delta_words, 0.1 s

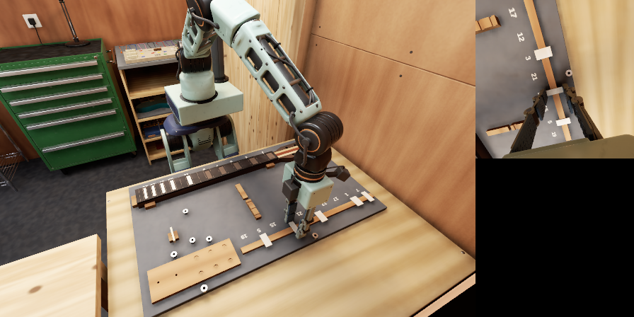R 149 520 360, 0 100 0, 41 0 -91, 39. Base. Camera 561, 0 64 77, 100 1 0

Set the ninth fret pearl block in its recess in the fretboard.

R up 6 close 4 B500500500
